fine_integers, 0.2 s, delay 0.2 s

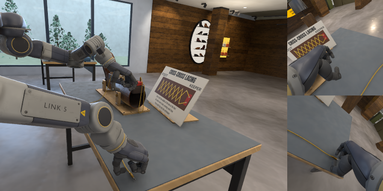R 466 -279 15, -2 7 -100, 98 19 0, 9, tips 17 30 106, 18 64 108, 6 43 75, -10 40 66, -21 39 59. L 516 36 167, 6 -25 -97, -99 12 -9, 21, tips 17 -21 106, 17 -72 108, 6 -43 74, -10 -40 66, -22 -39 59. Base. Camera 338 -706 391, 33 90 -29, 95 -32 8
46640,-27922,1530,-19598,-23782,-714,909,1741,2966,10625,1775,6426,10771,601,4325,7477,-1009,4031,6582,-2109,3873,5937,51639,3639,16731,19733,-22585,3459,2144,1696,-2144,10607,1685,-7226,10772,639,-4349,7417,-972,-3996,6636,-2151,-3893,5948,0,0,0

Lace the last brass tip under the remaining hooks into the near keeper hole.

47551,-27602,-20,-19528,-23869,-589,910,1737,2950,10627,1769,6430,10765,616,4331,7513,-1017,4049,6563,-2065,3880,5864,51668,3638,16713,19730,-22584,3453,2163,1689,-2127,10611,1685,-7240,10777,640,-4350,7428,-978,-3999,6652,-2128,-3905,5937,-11,9,0
